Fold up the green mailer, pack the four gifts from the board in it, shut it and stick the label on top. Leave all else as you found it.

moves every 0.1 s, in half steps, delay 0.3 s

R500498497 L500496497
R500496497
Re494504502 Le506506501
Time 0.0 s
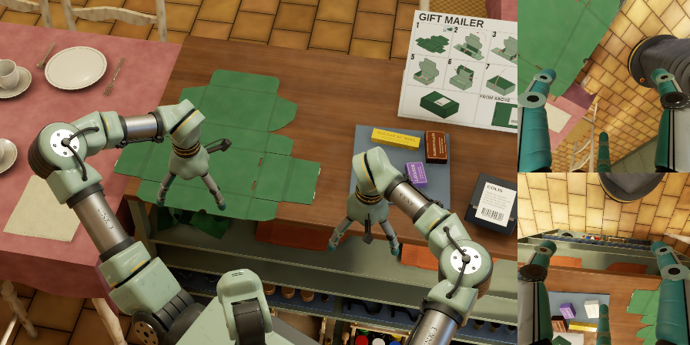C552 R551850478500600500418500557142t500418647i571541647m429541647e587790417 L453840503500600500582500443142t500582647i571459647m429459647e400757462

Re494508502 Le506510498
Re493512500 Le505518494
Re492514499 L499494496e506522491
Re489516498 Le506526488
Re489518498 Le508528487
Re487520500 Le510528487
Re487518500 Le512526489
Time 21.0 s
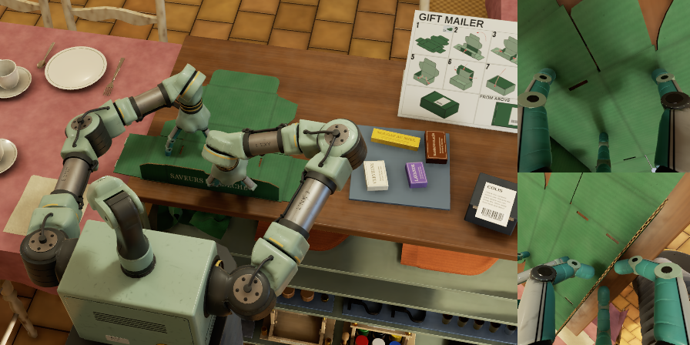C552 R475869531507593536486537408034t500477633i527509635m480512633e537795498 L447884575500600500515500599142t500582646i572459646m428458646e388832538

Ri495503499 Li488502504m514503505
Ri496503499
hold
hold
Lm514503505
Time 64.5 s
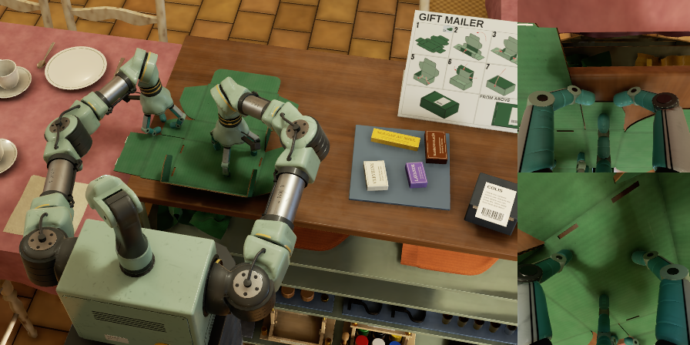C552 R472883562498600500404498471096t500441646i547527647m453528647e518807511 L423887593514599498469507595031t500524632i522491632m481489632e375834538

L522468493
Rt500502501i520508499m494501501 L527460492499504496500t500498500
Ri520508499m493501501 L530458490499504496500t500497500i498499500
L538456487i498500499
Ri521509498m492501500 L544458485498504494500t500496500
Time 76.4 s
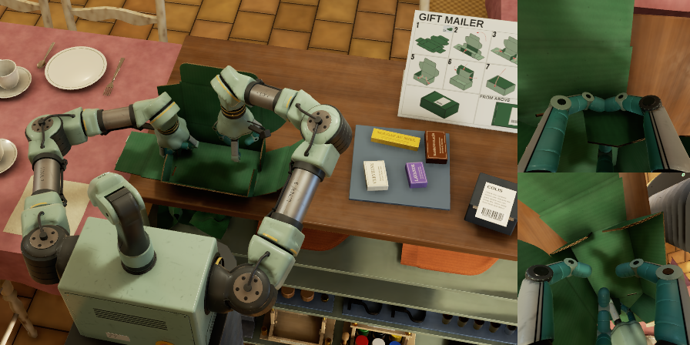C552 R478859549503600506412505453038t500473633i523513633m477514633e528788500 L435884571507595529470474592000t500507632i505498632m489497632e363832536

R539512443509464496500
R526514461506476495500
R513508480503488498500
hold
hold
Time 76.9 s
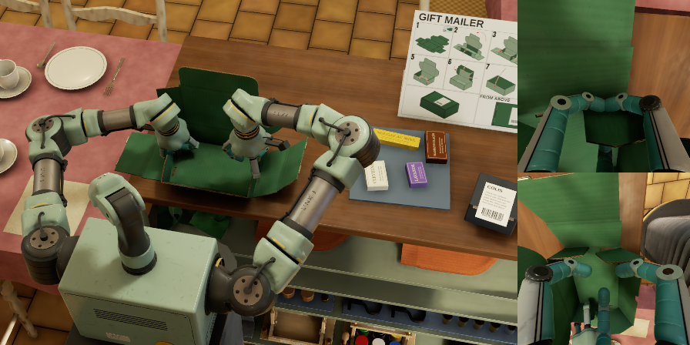C552 R487859535504599516431514429038t500473633i523513633m477514633e543785489 L435884571507595530470474592000t500507631i505498631m489497632e363833536

R499498498
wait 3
R498496494
R498494494
hold
R498494497
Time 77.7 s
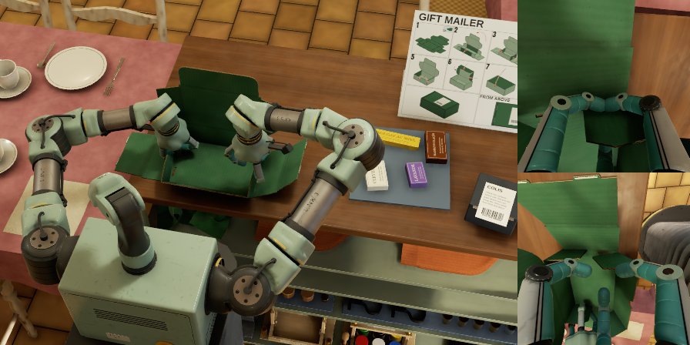C552 R488859535504599516432514428038t500473633i523513633m477514633e544785488 L435884571507595530470474592000t500507631i505498631m489497632e363833536

hold
hold
hold
hold
R500498503 L500504500 B498500500
R502498509 L502504506 B495500500
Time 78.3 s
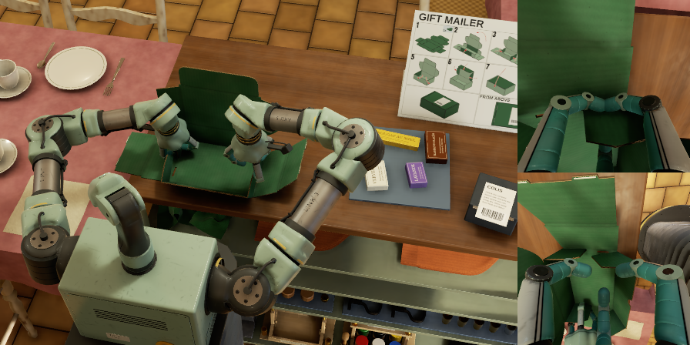C552 R487858534504599516432514428038t500473633i523513633m477514633e544785488 L435884571507595530470474592000t500507631i505498631m489497632e363833536

R504498515 L504504512 B492500500
R504498519 L503504518 B490500500
R505498524 L505506524 B487500500
R506498531 L506504528 B485500500
R507498532 L506504531 B485500500
R506498535 L507504532 B485500500
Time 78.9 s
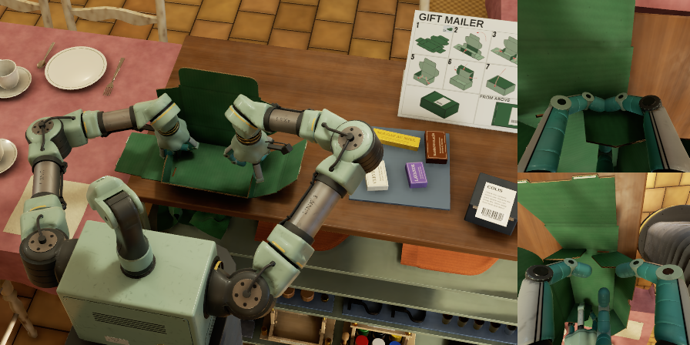C552 R487858534504599516432514428038t500473633i523513633m477514633e542786485 L435884570507595529470474592000t500507631i505498631m489497632e364832533

R506498535 L508506534 B485500500
R507498532 L507504532 B486500500
R506498528 L506506528 B488500500
R505498524 L505506524 B490500500
R504500519 L503506518 B493500500
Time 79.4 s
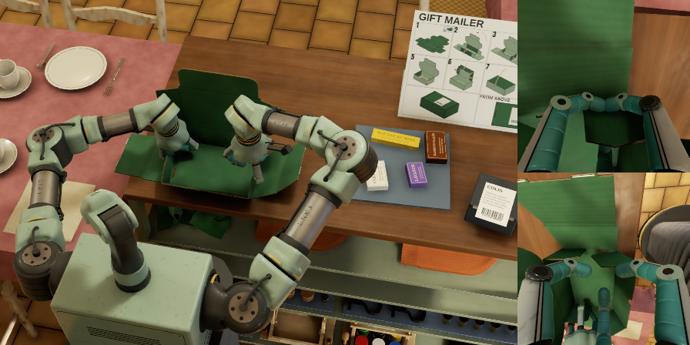C552 R487858533504599516432514428038t500473633i523513633m477514633e538787480 L435884570507595529470474592000t500507631i505498631m489497632e366832526

R501498512 L503504510 B496500500
L502506506
R500498503
hold
L500504500498500501500
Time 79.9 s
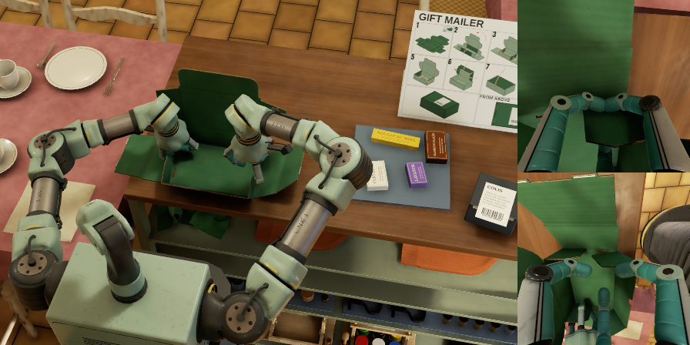C552 R487858534504599516432514428038t500473633i523513633m477514633e536787478 L435884570507595529470474592000t500507631i505498631m489497632e368832523

hold
hold
hold
R500514497 L499498498500500500500
R500532497
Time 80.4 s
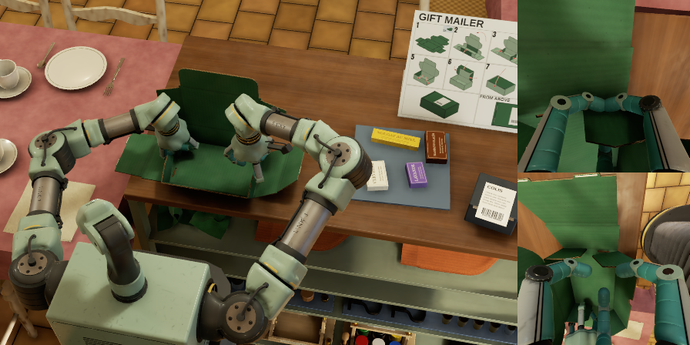C552 R487858534504599516432514428038t500473633i523513633m477514633e537787478 L435884570506596529470474592000t500507631i505498631m489497632e368832523

R502548496
R502550496
R500550497
R500548497
R498534497
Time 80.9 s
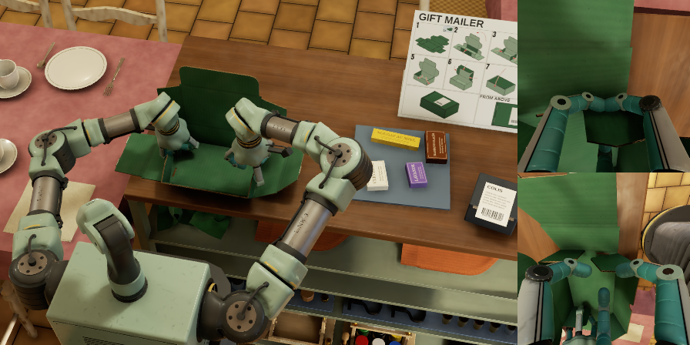C552 R488864534504599516432514428038t500473633i523513633m477514633e537791479 L435884571506596529470474592000t500507631i505498632m489497632e368831523

R498518497
hold
hold
hold
hold
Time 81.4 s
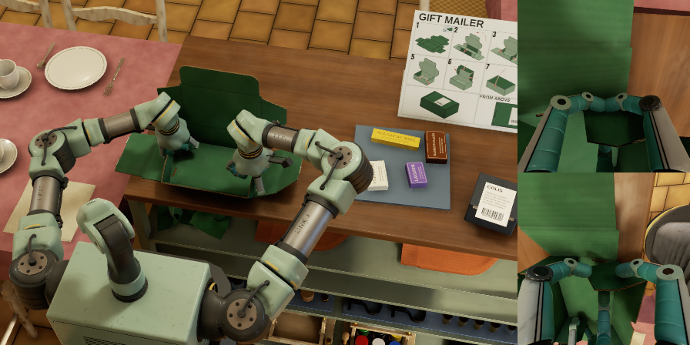C552 R488871534504599516432514428038t500473633i523513633m477514633e538795481 L435884571506596529470474592000t500507632i505498632m489497632e368831523

Le504486502
Le502462503
Le502448503
Le505442504
Re497500502 Le508442501
Le513442500
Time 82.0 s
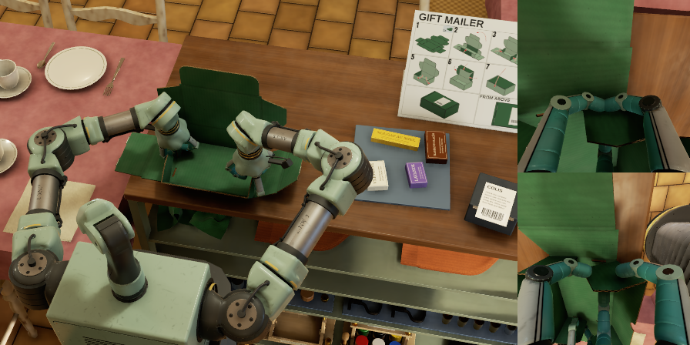C552 R488872534504599516432514428038t500473633i523513633m477514633e538795481 L435884571506596529470474592000t500507632i505498632m489497632e368826523

Le513440498
Le520438497
Le522442496
hold
hold
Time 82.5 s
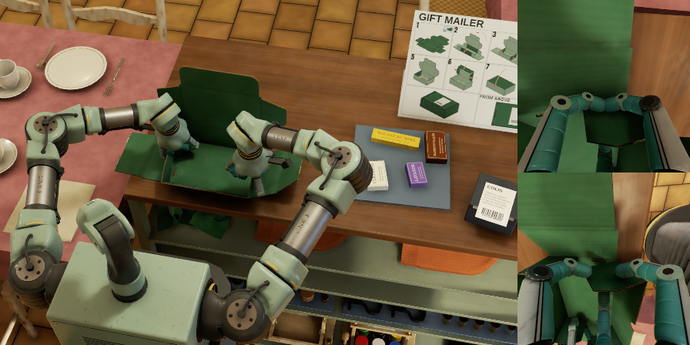C552 R488872534504599516432514428038t500473633i523513633m477514633e538795481 L435884571506596529470474592000t500507631i505498631m489497632e369813523

hold
hold
Rt500504500i497499500m502498500
Rt500506500i495497500m504497500
Rm504497500
Rt500504500i495497500m505498500
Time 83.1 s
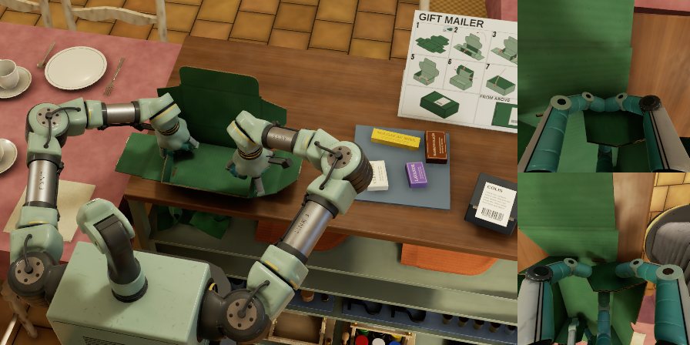C552 R488872534504599516432514428038t500473633i523513633m477514633e538795481 L435884571506596529470474592000t500507632i505498632m489497632e371808523

Ri495497500m505498500
Rt500503500i495497500m505497500
Rt500504500i495497500m505497500
Rt500504500i495497500m505497500
Rt500504500i495497500m505497500
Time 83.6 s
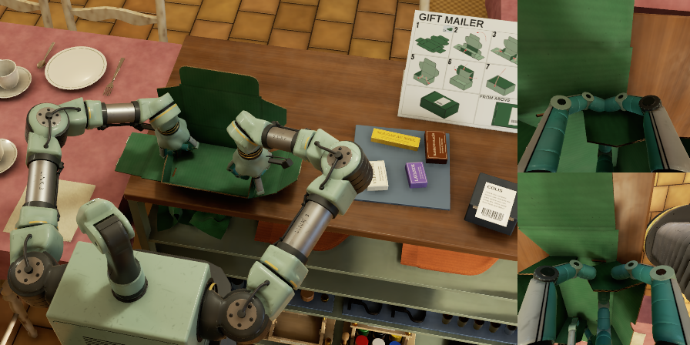C552 R488872534504599516432514428023t500480633i516509633m484510633e538795481 L435884571506596529470474592000t500507632i505498632m489497632e371808523

Rt500505500i495497500m505497500
Rt500505499i495497499m505497499
Rt500505499i499500499m503498499
Rt500505500m500500499
Rt500505500
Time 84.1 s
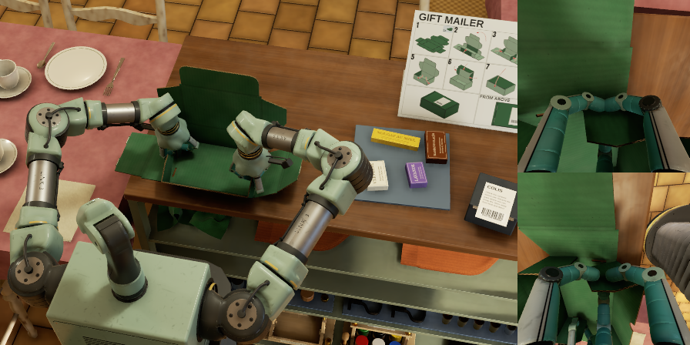C552 R488872534504599516432514428008t500487633i510505634m490506633e538795481 L435884571506596529470474592000t500507632i505498632m489497632e371808523

Rt500505499
Rt500502498i497499498m504498497
Rt500507494i489494492m512493491
Rt500512489i483490484m519489483
Rt500515488i481489482m521487480
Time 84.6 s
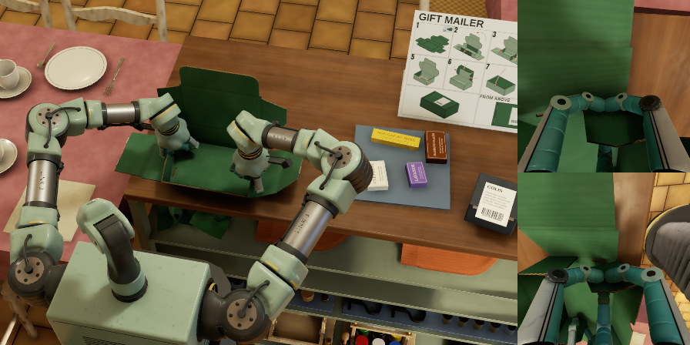C552 R488872534504599516432514428005t500492633i509505633m489506633e538795481 L435884571506596529470474592000t500507632i505498632m489497632e371808523

Ri482490483
R500498500m521487480
R500504510498500501500
R498510524497500502500
R501518534494500502500 L499502498510500497500
R504524539494500502500 L498504497524500492500
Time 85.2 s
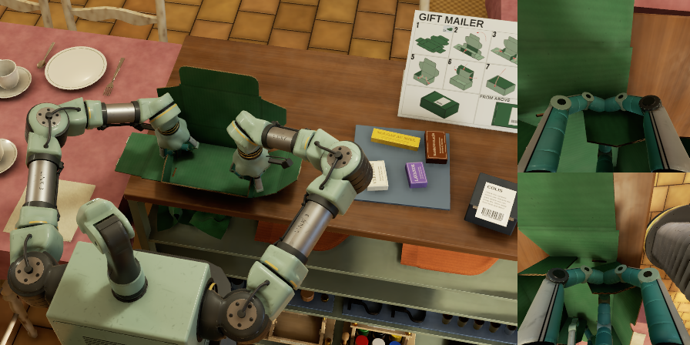C552 R488872534504599516432514428001t500493632i506503631m491506632e538795481 L435884571506596529470474592000t500507632i505498632m489497632e371808523

R506530538493500500500t500514488 L498508497536502488500
R508532537493500500500 L499508496540502487500
R505526526 L499508496542502489500
L499508496542502489500
L499512496537502490500e483526500
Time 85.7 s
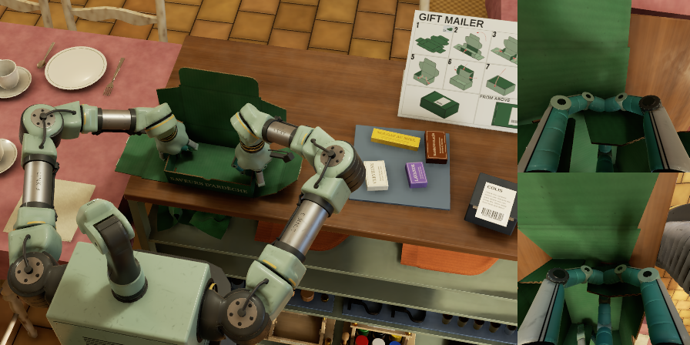C552 R489876542503599511432510428000t500494631i506502631m491507632e534799485 L435884571511589544469461587000t500507631i505498631m489496632e366809522

L500518497530502490500e491528502
L500522497520502493500
Rm521485481 L500522497
hold
hold
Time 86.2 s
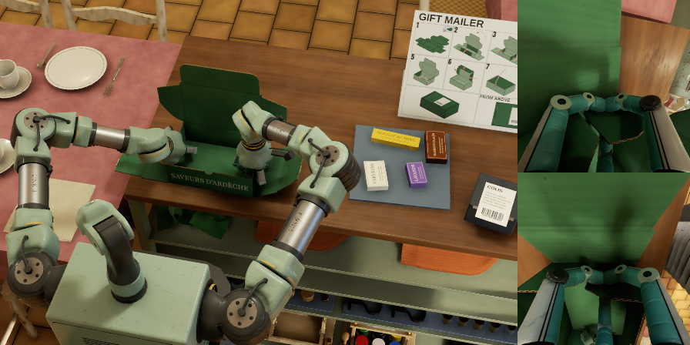C552 R489878543502599510432509428000t500494631i506502631m491507632e532801486 L435883571516576563467444576000t500508632i505499632m489497632e362811522

hold
Rt500509493i488494490m513490489
Rt500502499i498499499m503498499
Rt500499500i501500500m499500500
Rt500497500i502501500m498501500
Rt500496500i503502500m497502500
Rt500493500i506504500m494503500
Rt500493500i507505501m493503500
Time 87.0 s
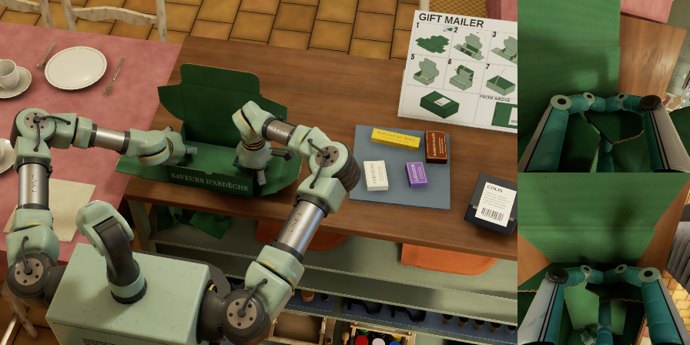C552 R489878543502599510432509428003t500492632i507503631m490508633e532801486 L435884571516576563467444576000t500508632i505500632m489497632e363810522

R500498500t500494500m497500500
hold
Rt500498501
R500486500
R500454500
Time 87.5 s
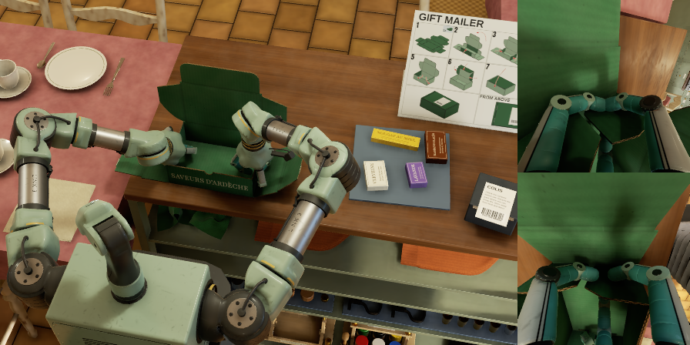C552 R489879543503599510432509428019t500483632i514508632m484510633e532801487 L435884571516576563467444576000t500508632i505500632m489497632e363810522

R506420501498500501500
R518396501496500501500
R538392501491500502500
R566400501485500504500
R592416499483500508500
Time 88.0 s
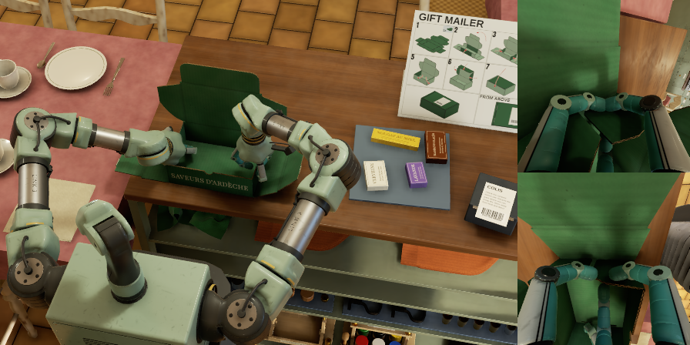C552 R490871544502599510432509428020t500482633i515508632m485509633e532798486 L435884571516576563467444576000t500508632i505500632m489497632e363810522

R614442495488500511500
R626464488495498516500
R634484484500500517500
R637492482503500520500
R635496483504500519500
